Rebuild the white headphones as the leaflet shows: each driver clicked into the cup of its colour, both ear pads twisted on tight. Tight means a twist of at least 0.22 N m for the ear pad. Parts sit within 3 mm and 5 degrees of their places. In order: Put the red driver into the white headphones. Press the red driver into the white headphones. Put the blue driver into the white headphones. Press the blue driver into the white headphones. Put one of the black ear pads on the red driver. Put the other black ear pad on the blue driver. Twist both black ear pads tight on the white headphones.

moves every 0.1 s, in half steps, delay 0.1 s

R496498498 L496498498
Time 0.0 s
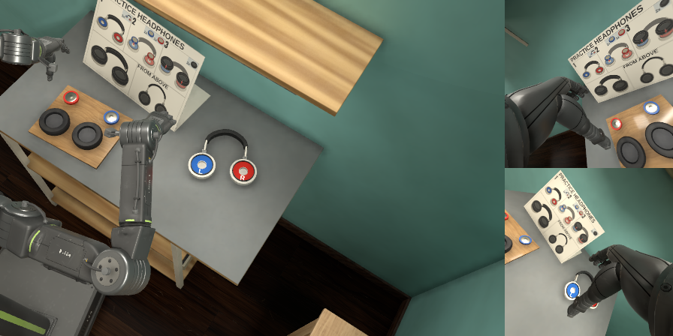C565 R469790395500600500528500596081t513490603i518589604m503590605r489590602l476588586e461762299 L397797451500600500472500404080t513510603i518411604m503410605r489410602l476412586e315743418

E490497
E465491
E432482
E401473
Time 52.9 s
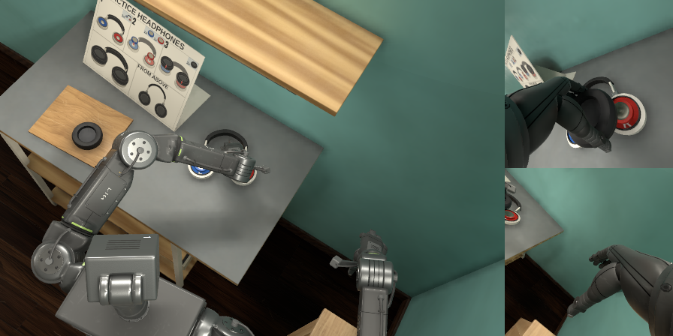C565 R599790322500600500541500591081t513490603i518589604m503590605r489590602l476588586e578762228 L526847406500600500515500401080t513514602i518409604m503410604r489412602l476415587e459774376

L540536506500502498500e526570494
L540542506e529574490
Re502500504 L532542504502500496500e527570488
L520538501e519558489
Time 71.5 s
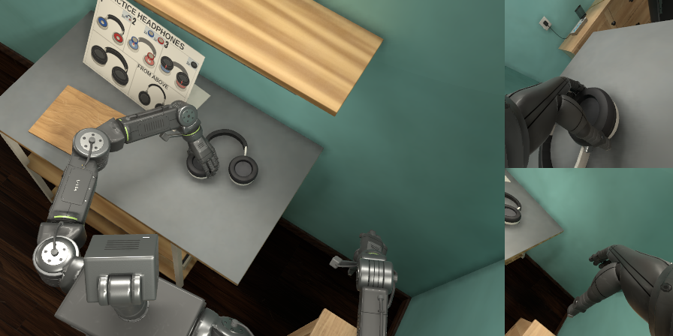C565 R599790322500600500541500591081t513490603i518589604m503590605r489590602l476588586e578762228 L499862410500600500433500575080t513512603i518409603m503409605r490411602l477414587e427801387

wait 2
Rt500499500i500501500
Rt500494498i500507497m500504498r500502499
Rt498487493i500513492m500511494r500508496l500504497
Rt500483489i500518488m500517489r500515491l499508494
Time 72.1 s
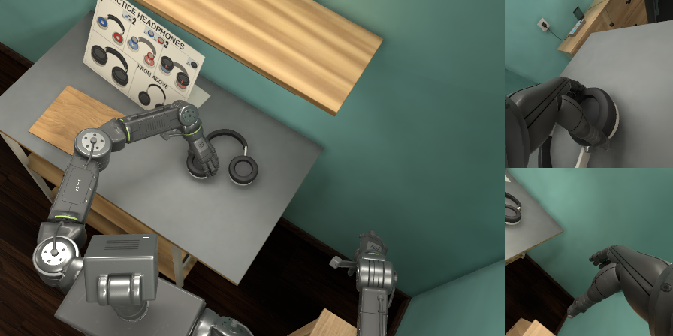C565 R599790322500600500541500591081t512488603i518590604m503591605r489590602l476588586e578762228 L499862410500600500434500575080t513512603i518409603m503409605r490411602l477414587e429801387

Rt500485488i500514489m500516488r500515489l498514488
Ri500511491r500510492l498515486
Ri500507493m500505496r500507494
Rt501499499i500502497l499505494
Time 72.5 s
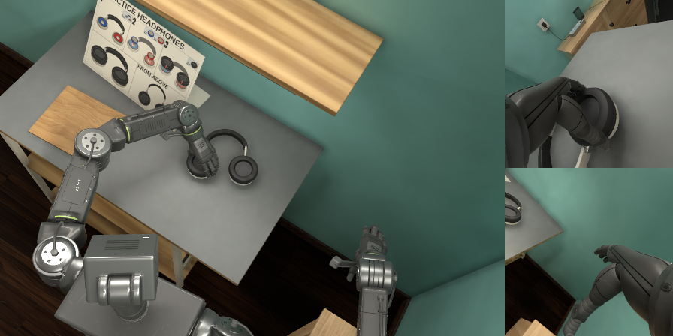C565 R599790322500600500541500591081t512470590i518608593m503609592r489607591l475601575e578762228 L499862410500600500434500575080t513512603i518409603m503409605r490411602l477414587e429801387

Rr500503498 Lt496484503r501505502
Rt500504504i500492506m500495504r500495504l501496505 Lt498492502i499504501m500502500r500503501
Ri500494504r500495504 L498500498t501500500i500501500m500500501r500500499
Rt500504503i500494504m500495504r500495504 L498498498t500501500i500499500m500499500r500499500l500499499
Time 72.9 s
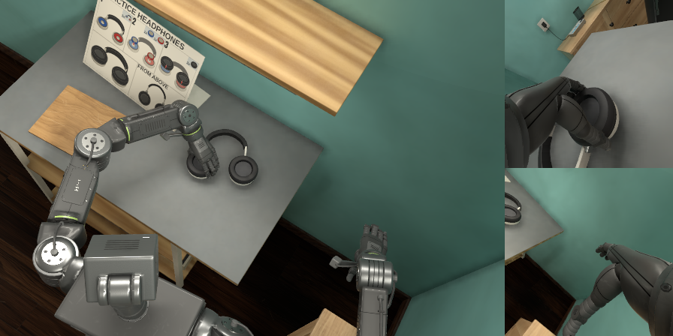C565 R599790322500600500541500591081t513470590i518609591m503610592r489610589l474604571e578762228 L499862410500600500434500575080t513512602i518409603m503409604r489411602l477414587e429801387

Rt500503502i500496503m500495504r500495503l501497503 L498492500t500501500i500498499m500498499r500498499l500498499
L498490500t500501500i500498499m500498498r500497499l500497498
Rt500502502r500498502 L498490500t500501500i500497498m500497498r500497498l500497498
Rt500503502 L498492498500492500500t500504498i500493496m500494496r500494497l501496497
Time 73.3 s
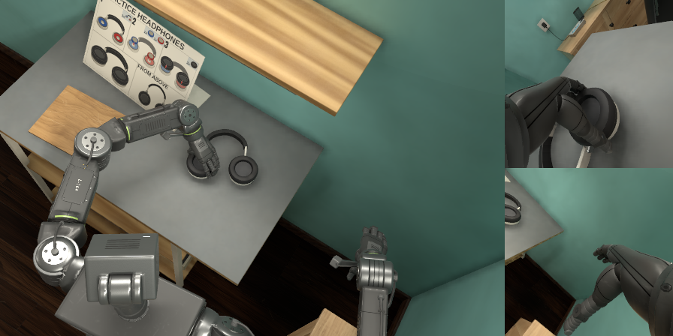C565 R599790322500600500541500591081t513474594i518602596m503603597r489603594l476599577e578762228 L499862410500600500434500575080t514515602i518407602m503407604r489408601l476412585e428800387

Rt500502501i500499501m500499500 L498496498500476500500t499509494i500489492m500489492r501492495l500491493
R494504500500498500500t500509504i500494503m500496501 L498498496500452500500i500492495m500492495r500492495
R488514505500494500500t500501501i500499501m500499501 L498500496500428498500t499504496i500497498m500497498e436482504
R475532513500486500500t500499500i500502499m500501500 L500500496500412498500i500502501m500501501
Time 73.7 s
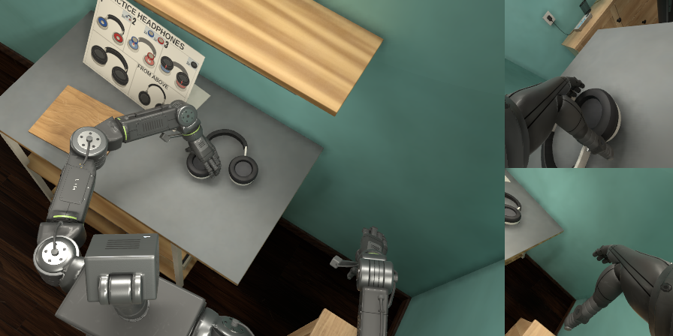C565 R599790322500600500541500591081t513479597i518600598m503601598r489602595l476599577e578762228 L499861410499600500425499566080t513522597i518397595m503397597r490400596l477407582e425800387

R463552522500476500500i500503498 L500500496500404498500
R454568527500468500500t500498499 L502500498500402498500i500502501
R450580531500464500500 L504500498500402498500e484424499
R450580531500464500500 L504500498500406498500
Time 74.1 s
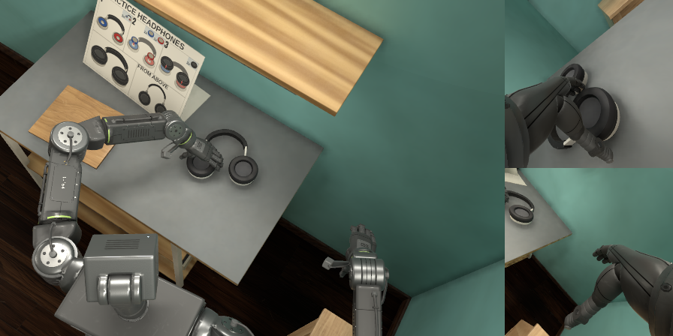C565 R594798325500600500529500596081t513478597i518601597m503601598r489602595l476599577e581766229 L499861410499600500402499518080t512523596i518399596m503398598r489398595l477406581e414793387

R452576529500466500500 L502500496500414498500l499497497e526410496
R454570529502468500500 L500498496500420498500e512460497
R450570533502468500500 L500500498500418498500
R446572539502466500500 L502498502500410498500
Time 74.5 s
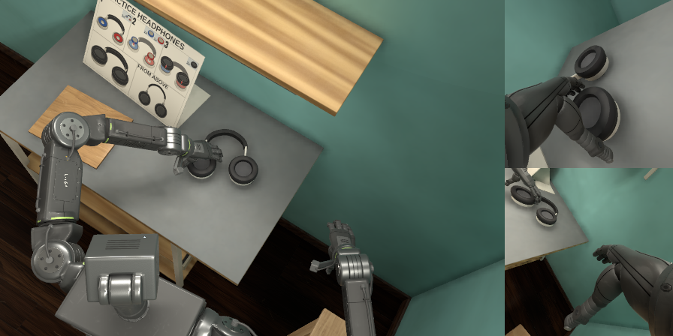C565 R586812331500600499509501600081t513478597i518601597m503602598r489602595l476599577e585773233 L500862409499600500406499465080t512523596i518399597m503398598r489398595l477405581e416780387

R441568551500462500500 L502498506502418498500
R440564561500462500500 L504498504502432498500
R442558569500462500500e522664605 L502500502502458498500l499497497
R440554573502462500500e508624609 L502498500
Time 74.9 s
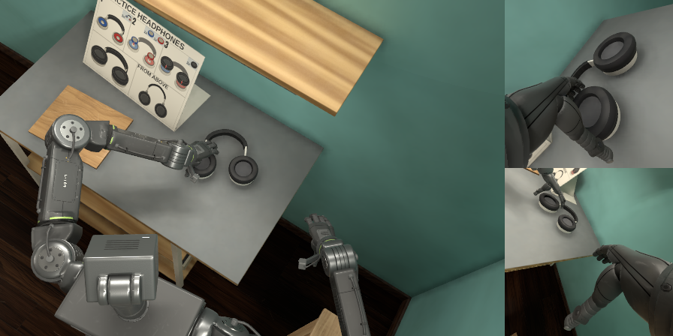C565 R576824339500600499487501599081t513477597i518601597m503602598r489602595l476599577e591792244 L501862410500600499433499426080t512523596i518399597m503398598r489398595l477405580e417785387

R435550576502462498500e502578602
R431550576502462498500e498552600
R433548578500462498500e494542602
R435546580500462500500e488536605 L498500498
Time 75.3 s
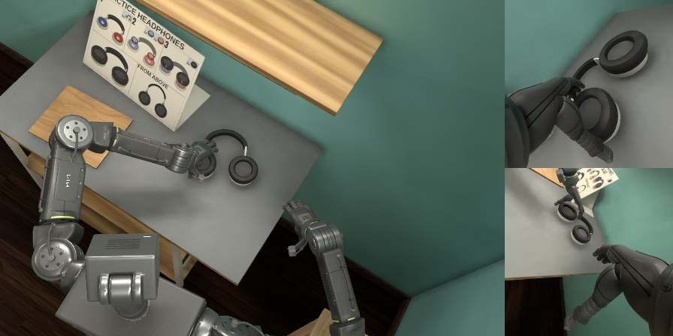C565 R566833352500600500465500594081t513477597i518601597m503602598r489602595l476599577e592810262 L501862410500600500440500420080t512523596i518399597m503398598r489398595l477404580e418785387

R435540590502462500500e481528613
R434532598502462500500e477512619
R432524606502462500500e468506628
R431518612502462500500e460494632
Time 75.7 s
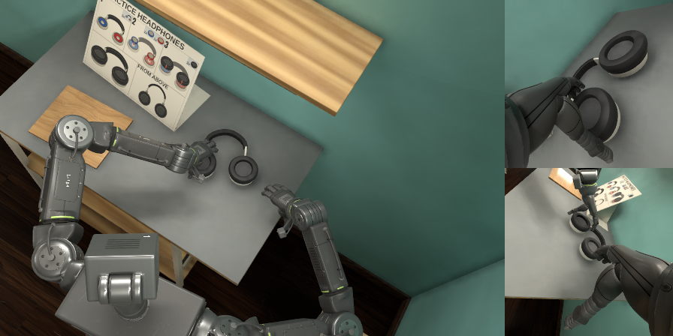C565 R555841368500600499444501583081t513477597i518601597m503602598r489602595l476599577e590815281 L501862410500600500440500420080t512523596i518399597m503398598r489398595l477404579e418785387

R431516614502462500500e448492633
R431516616502462500500e436486633
R433516612502464500500e429478626
R438514607504466500500
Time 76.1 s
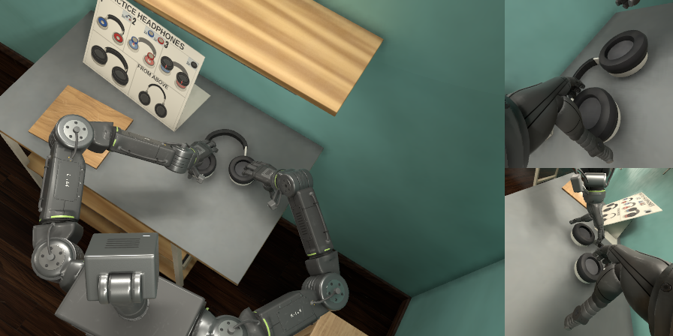C565 R543845388500600499426501567081t513477597i518601597m503602598r489602595l476599577e581814304 L501862410500600500440500420080t512523596i518399597m503398598r489398595l477404579e418785387

R451510585504474498500
R464508562504482498500
R480504533502490500500
hold
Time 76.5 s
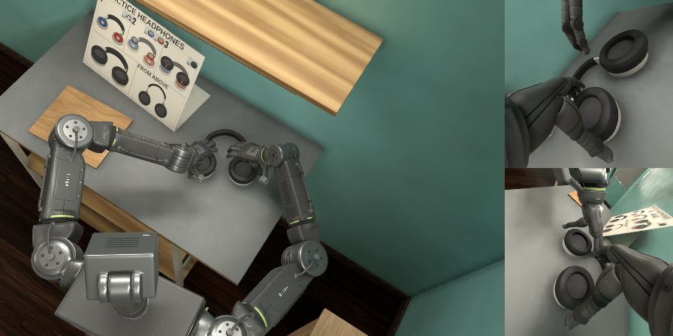C565 R533847404500600499415501553081t513477597i518601597m503602598r489602595l476599577e568811322 L501862410500600500440500420080t512523596i518399597m503398598r489398595l477403579e418785387

R500498502502500500500
hold
hold
hold
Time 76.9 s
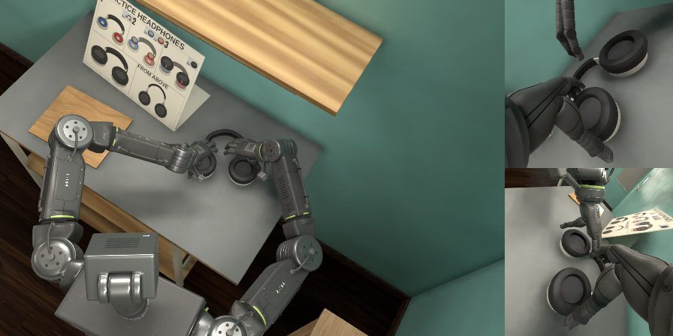C565 R532847406500600500414500551081t513477597i518601597m503602598r489602595l476599577e566810324 L501862410500600500440500420080t512523596i518399597m503398598r489398595l476403579e418785387

hold
R500498496 L500498498
R502498494 L502498498
hold
R500498496
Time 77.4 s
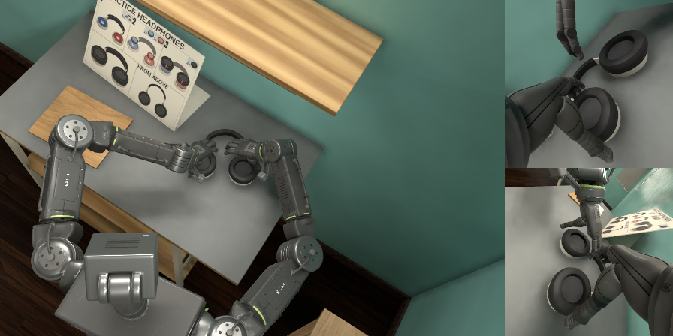C565 R533847406500600500414500551081t513477597i518601597m503602598r489602595l476599577e567811324 L501862410500600500440500420080t512523596i518399597m503398598r489398595l476403578e418785387

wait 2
R500504498
R500514498
R500528496
R500538496
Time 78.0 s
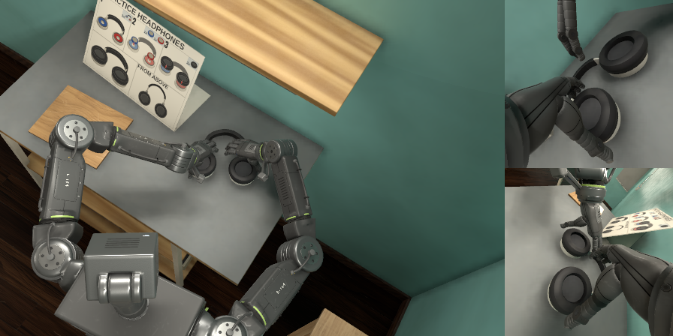C565 R533848406500600500414500551081t513477597i518601597m503602598r489602595l476599577e567811323 L501862410500600500440500420080t512523596i518399597m503398598r489398595l476403578e418785387

R500546496
R500548496
R500544498
R500536496
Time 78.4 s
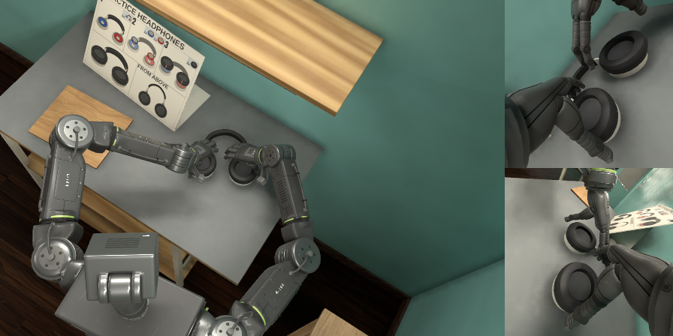C565 R533856406500600500414500551081t513477597i518601597m503602598r489602595l476599577e566815323 L501862410500600500440500420080t512523596i518399597m503398598r489398595l476403578e418785387

R498526498
R498516498
R498508498
hold
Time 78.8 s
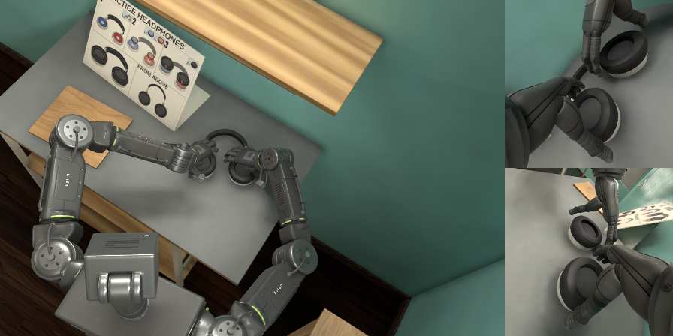C565 R533861406500600500414500551081t513477597i518601597m503602598r489602595l476599577e564817323 L501862410500600500440500420080t512523596i518399597m503398598r489398595l476403578e418785387

R500500496
hold
hold
Rt500502501i500498501m500497502r500496502l500498502 Lt500498502i500502502m500503502r500503502l500503502
Rt500509505i500493505m500491505r500491506l500493506 Lt500492505i500507505m500508505r500509505l500508506
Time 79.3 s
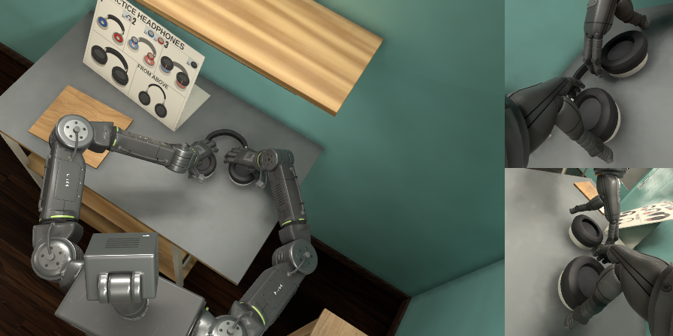C565 R533862406500600500414500551081t513477597i518601597m503602598r489602595l476599577e564817322 L501862410500600500440500420080t512523596i518399597m503398598r489398595l476403578e418785387

Rt500512507i500490507m500488507r500487507l500490508 Lt500488507i500512507m500512507r500512507l500510507
Ri500489506m500488504r500488505l501490507 Li500513506m500512505r500512505l500508505
Rt500504502i500487504m500488502r500488502l501491506 Li500513504m500512503r500511503l500505503
Rt500511503i500496501m500499500r500498500l500496502 Lt501489504i500503501m500501500r500503501l499499499
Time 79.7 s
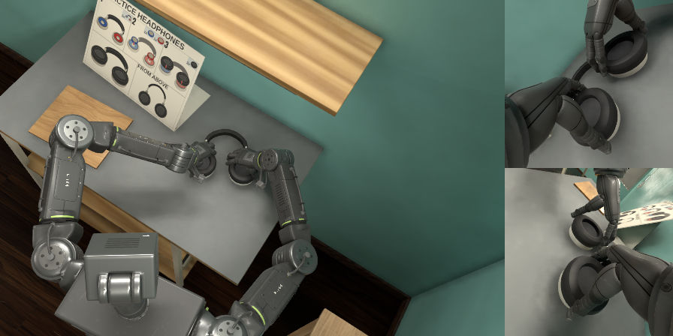C565 R533862406500600500414500551081t513486602i518592603m503591604r489590602l476589585e564817322 L501862410500600500440500420080t512515601i518409603m503408604r489410601l477415588e418785387

Rt500530505i499491502m500497500r500498501 Lt500471505i499508502m500503500
Rt501547503i499484504m500493501r500497501 Lt500454503i499516503m500507500r500502501
Rt501547501i499479504m500488501r501493502 Lt501452501i499521504m500512501r501506501
Rm501487501 Lt501453501i499525505m500518503r501508502
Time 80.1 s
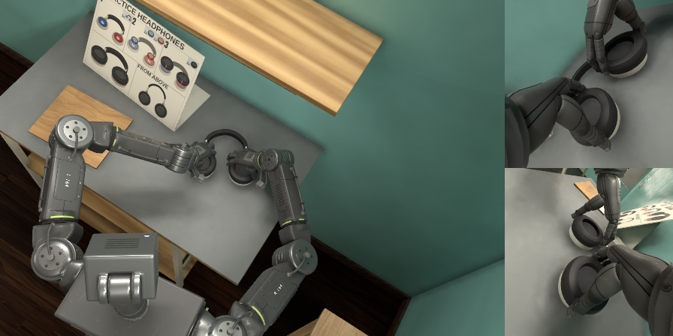C565 R533862405501600500414501551081t513489603i518590603m503591604r489589602l477583588e564817322 L501861410500600500440500420080t512511603i518409603m503408604r489411602l477417588e418785387

R496500500500502502500m501486501 Lt501453500i499527505l500499500
R496500500500512502500 L500502498502508500500m500517502
R496502500502524502500t500545500 L498502496500518500500i499526505
R496502500502540502500e521504479 L498504496500532500500
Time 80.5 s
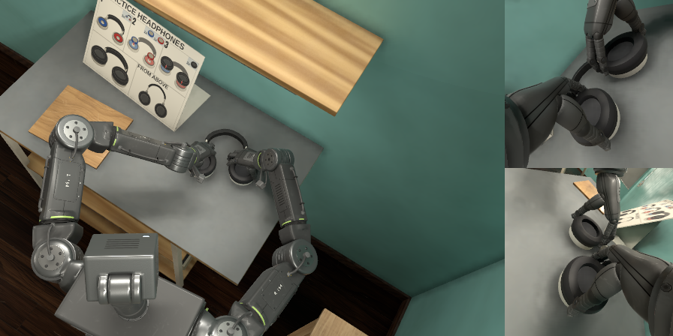C565 R533861405501600499415501553081t513489603i518590604m503591604r489589602l477583588e565817322 L501861410500600500439500421080t512512603i518410604m503409605r489412603l477417588e418785387

R496502502502554502500 L498504496500542500500
R496502502502564502500 L496504496500548500500
R496502502502568502500 L496504496500552500500
R498502502502568502500 L496504496500552500500e492502500
